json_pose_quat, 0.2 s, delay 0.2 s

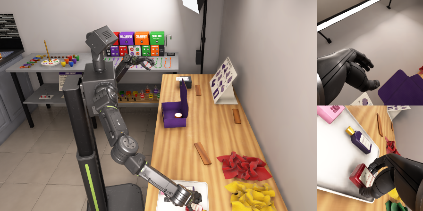R 427 -586 40, 23 -15 -96, 55 83 0, 39, tips 13 13 105, 20 64 105, 6 64 105, -8 34 52, -17 33 47. L 379 352 382, 63 -53 -57, -44 37 -82, 32, tips 12 -18 104, 18 -61 105, 4 -62 105, -11 -62 102, -23 -64 91. Base. Camera 163 -1297 1037, 14 85 -51, 98 -18 -3
{"right": {"position": [0.427, -0.586, 0.040], "rotation": [0.133, 0.287, 0.948, -0.041], "gripper": 0.039, "thumb": [0.013, 0.013, 0.105], "index": [0.020, 0.064, 0.105], "middle": [0.006, 0.064, 0.105], "ring": [-0.008, 0.034, 0.052], "little": [-0.017, 0.033, 0.047]}, "left": {"position": [0.379, 0.352, 0.382], "rotation": [0.196, -0.375, 0.804, -0.418], "gripper": 0.032, "thumb": [0.012, -0.018, 0.104], "index": [0.018, -0.061, 0.105], "middle": [0.004, -0.062, 0.105], "ring": [-0.011, -0.062, 0.102], "little": [-0.023, -0.064, 0.091]}, "base": [0.000, 0.000, 0.000]}

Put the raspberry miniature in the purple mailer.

{"right": {"position": [0.428, -0.586, 0.113], "rotation": [0.133, 0.286, 0.948, -0.040], "gripper": 0.024, "thumb": [0.014, 0.028, 0.102], "index": [0.019, 0.057, 0.104], "middle": [0.005, 0.056, 0.104], "ring": [-0.008, 0.034, 0.049], "little": [-0.017, 0.033, 0.044]}, "left": {"position": [0.378, 0.352, 0.382], "thumb": [0.012, -0.017, 0.104], "middle": [0.004, -0.061, 0.105]}}
